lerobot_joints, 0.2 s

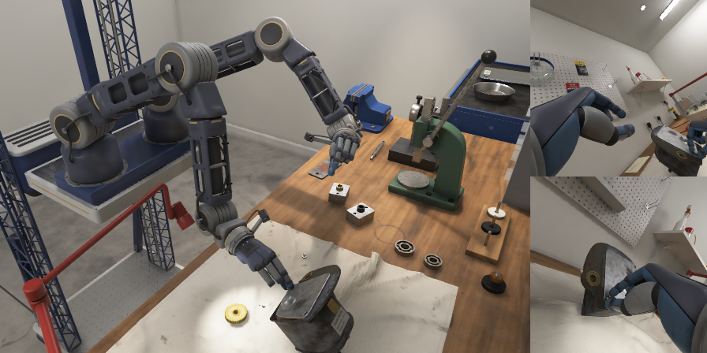R joints -14 57 -18 113 19 -65 32, 828 -173 83, 73 2 -68, 60 -48 63, 0, tips 10 31 105, 15 48 105, 6 38 58, -8 35 52. L joints 36 63 39 84 -99 -67 55, 808 47 233, 19 -89 -41, -40 31 -86, 6, tips 13 -26 104, 13 -53 105, 5 -36 62, -8 -34 55. Torso joints 626. Camera 1123 -674 704, -48 70 -54, 83 56 -1
{"right_j1.pos": -14.3, "right_j2.pos": 56.5, "right_j3.pos": -17.8, "right_j4.pos": 112.7, "right_j5.pos": 19.0, "right_j6.pos": -64.5, "right_j7.pos": 32.0, "right_grip.pos": 0, "right_thumb_x.pos": 10.4, "right_thumb_y.pos": 31.3, "right_thumb_z.pos": 105.0, "right_index_x.pos": 14.6, "right_index_y.pos": 48.5, "right_index_z.pos": 105.5, "right_middle_x.pos": 5.5, "right_middle_y.pos": 38.0, "right_middle_z.pos": 58.1, "right_ring_x.pos": -8.3, "right_ring_y.pos": 35.0, "right_ring_z.pos": 52.3, "left_j1.pos": 36.0, "left_j2.pos": 63.1, "left_j3.pos": 39.3, "left_j4.pos": 84.4, "left_j5.pos": -98.8, "left_j6.pos": -66.9, "left_j7.pos": 54.8, "left_grip.pos": 8, "left_thumb_x.pos": 12.7, "left_thumb_y.pos": -25.8, "left_thumb_z.pos": 104.0, "left_index_x.pos": 13.0, "left_index_y.pos": -53.3, "left_index_z.pos": 105.4, "left_middle_x.pos": 5.4, "left_middle_y.pos": -36.2, "left_middle_z.pos": 62.5, "left_ring_x.pos": -8.3, "left_ring_y.pos": -33.8, "left_ring_z.pos": 55.1, "t1.pos": 626.1}

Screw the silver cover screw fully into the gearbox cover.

{"right_j1.pos": -14.4, "right_j2.pos": 56.5, "right_j3.pos": -17.8, "right_j4.pos": 112.7, "right_j5.pos": 19.0, "right_j6.pos": -64.5, "right_j7.pos": 32.0, "right_grip.pos": 0, "right_thumb_x.pos": 13.4, "right_thumb_y.pos": 31.3, "right_thumb_z.pos": 105.0, "right_index_x.pos": 12.6, "right_index_y.pos": 49.5, "right_index_z.pos": 105.5, "right_middle_x.pos": 5.5, "right_middle_y.pos": 37.9, "right_middle_z.pos": 58.1, "right_ring_x.pos": -8.3, "right_ring_y.pos": 35.0, "right_ring_z.pos": 52.4, "left_j1.pos": 36.0, "left_j2.pos": 63.1, "left_j3.pos": 39.3, "left_j4.pos": 84.4, "left_j5.pos": -98.8, "left_j6.pos": -66.9, "left_j7.pos": 54.8, "left_grip.pos": 8, "left_thumb_x.pos": 12.7, "left_thumb_y.pos": -25.8, "left_thumb_z.pos": 104.0, "left_index_x.pos": 12.8, "left_index_y.pos": -53.1, "left_index_z.pos": 105.3, "left_middle_x.pos": 5.4, "left_middle_y.pos": -36.2, "left_middle_z.pos": 62.4, "left_ring_x.pos": -8.3, "left_ring_y.pos": -33.8, "left_ring_z.pos": 55.2, "t1.pos": 626.1}
